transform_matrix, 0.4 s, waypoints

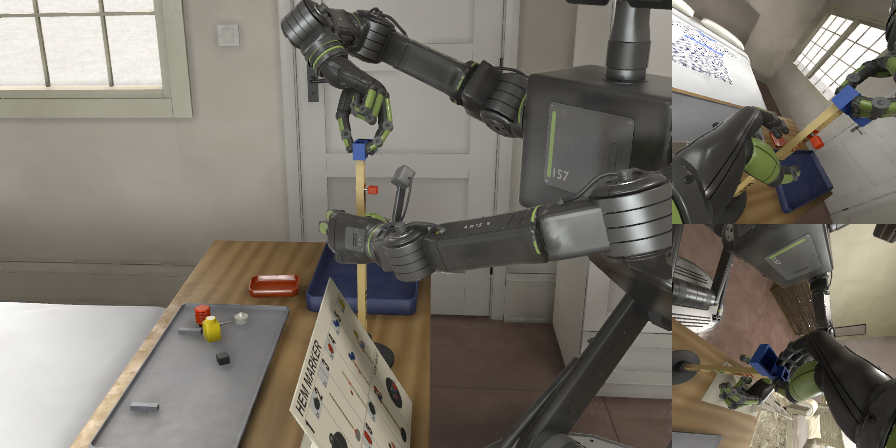R 394 -186 391, 36 34 -87, -68 73 1, 15, tips 15 30 124, 23 61 125, 6 60 125, -10 43 56, -22 42 51. L 404 -178 268, -70 -68 -24, -69 72 -1, 53, tips 15 -12 124, 24 -80 126, 6 -81 125, -10 -40 66, -22 -39 60. Base. Camera 1097 785 712, -52 -78 -35, -83 56 -3
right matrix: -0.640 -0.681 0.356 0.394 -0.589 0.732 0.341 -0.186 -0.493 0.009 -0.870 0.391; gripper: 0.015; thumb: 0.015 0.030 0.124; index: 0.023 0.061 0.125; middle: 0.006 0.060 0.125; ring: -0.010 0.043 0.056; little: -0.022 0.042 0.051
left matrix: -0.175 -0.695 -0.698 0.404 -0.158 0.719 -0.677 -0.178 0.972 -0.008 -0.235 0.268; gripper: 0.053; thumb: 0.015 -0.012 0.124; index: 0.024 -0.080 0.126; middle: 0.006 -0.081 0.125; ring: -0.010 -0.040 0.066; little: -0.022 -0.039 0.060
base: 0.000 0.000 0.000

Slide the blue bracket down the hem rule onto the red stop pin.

right matrix: -0.640 -0.681 0.357 0.394 -0.589 0.733 0.341 -0.186 -0.494 0.008 -0.870 0.381; gripper: 0.001; thumb: 0.016 0.041 0.121; index: 0.022 0.055 0.124; middle: 0.006 0.054 0.123; ring: -0.011 0.043 0.056
left gripper: 0.054; thumb: 0.015 -0.013 0.124; index: 0.024 -0.081 0.126; middle: 0.007 -0.081 0.125; little: -0.021 -0.039 0.060
base: 0.000 0.000 0.001
